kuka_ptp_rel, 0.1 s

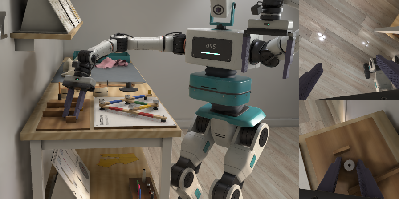R joints 90 45 -98 67 -88 52 3, 689 -310 27, 47 17 -87, 33 -94 0, 37. L joints -33 125 54 89 119 -105 28, 426 370 273, 0 0 -100, 0 -100 0, 128. Torso joints 219. Base. Camera 1542 821 452, -74 -62 -24, -65 76 3

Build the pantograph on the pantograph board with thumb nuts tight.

R: GRIP(0.2)
